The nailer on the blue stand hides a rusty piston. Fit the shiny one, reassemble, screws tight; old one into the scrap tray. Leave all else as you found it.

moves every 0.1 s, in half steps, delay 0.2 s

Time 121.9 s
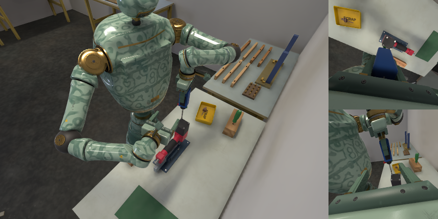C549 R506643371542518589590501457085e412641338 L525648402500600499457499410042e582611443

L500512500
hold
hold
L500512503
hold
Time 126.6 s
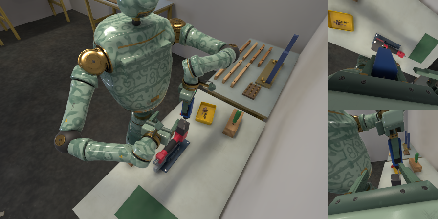C549 R506643371542518589590501457085e412641338 L527648386499600500457499410042e578608436

hold
hold
hold
L501512501
hold
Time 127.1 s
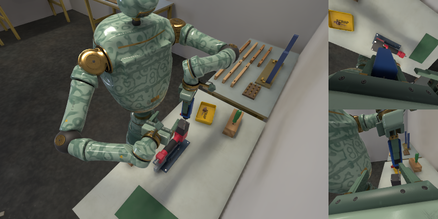C549 R506643371542518589590501457085e412641338 L527649386500600499457499410042e578608436

L500512500
hold
hold
hold
L501514501
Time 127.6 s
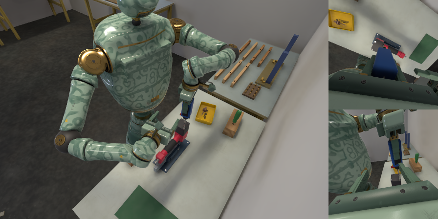C549 R506643371542518589590501457085e412641338 L527649386500600499458499409042e578608436

hold
hold
hold
hold
L499494501
L496478504
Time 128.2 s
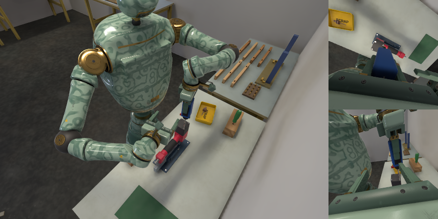C549 R506643371542518589590501457085e412641338 L527649386500600499458499409042e578608436

L476470521
R497498503499500499500 L453468538
L449482543
L468508527
L488510511
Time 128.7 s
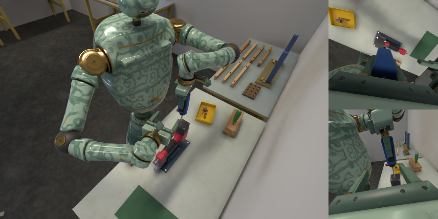C549 R506643371542518589590500457085e412641338 L520645392501600499457500410042e576606435

L497504503
hold
hold
hold
hold
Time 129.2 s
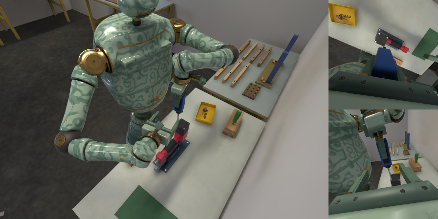C549 R506643371542518589590500457085e412641338 L519647393500600500457500410042e576608434

L500502500
L499506499
L496510499
L499512499
L500514500
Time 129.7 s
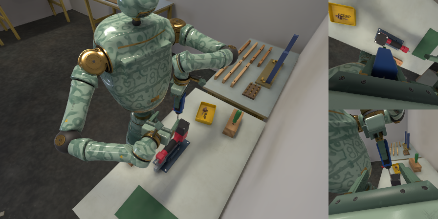C549 R506643371542518589590500457085e412641338 L519648393500600500457500410042e576608434

hold
hold
hold
hold
hold
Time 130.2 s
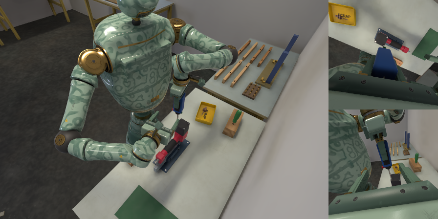C549 R506644371542518589590500457085e412641338 L518648393500600500457500410042e576609434

hold
hold
hold
L500512500
hold
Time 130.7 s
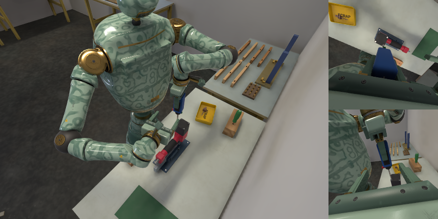C549 R506644371542518589590500457085e412641338 L518648393500600500457500410042e576609434

hold
hold
L500512500
hold
L500512500
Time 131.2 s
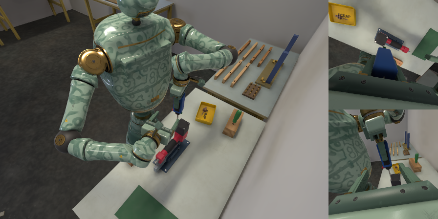C549 R506643371542518589590500457085e412641338 L518648393501600500457500410042e575609434

hold
hold
L501512499
hold
L500512500
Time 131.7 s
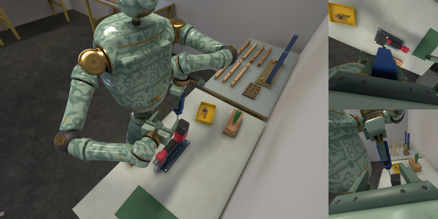C549 R506643371542518589590500457085e412641338 L518649393501600500457500410042e575609434

hold
L500512500
hold
L500514500
hold
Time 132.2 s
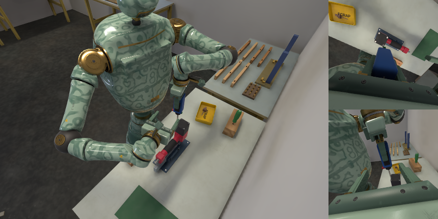C549 R506643371542518589590500457085e412641338 L519649393500600500459500409042e576609434

hold
hold
L500498500
L504484501
L524474503
L547466507
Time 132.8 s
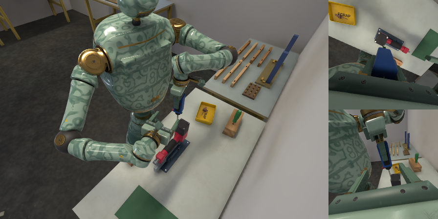C549 R506644370542518589590500457085e412641338 L519649393499600500458500409042e576609434

L570464511
L572486513
L554506508
L533512502
L511508502
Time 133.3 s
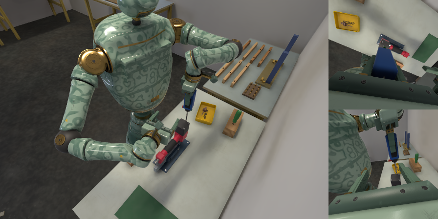C549 R506643371542518589590500457085e412641338 L533645395500600500457500410042e583605444

hold
L499498501
hold
hold
L499504499
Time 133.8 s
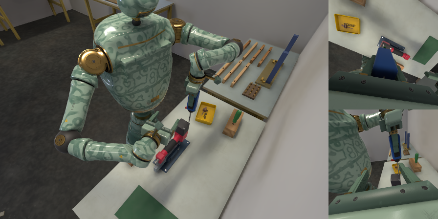C549 R506644371542518589590500457085e412641338 L535646395500600500457500410042e584606445

L499508499
L497512500
L500512500
L500514500
hold
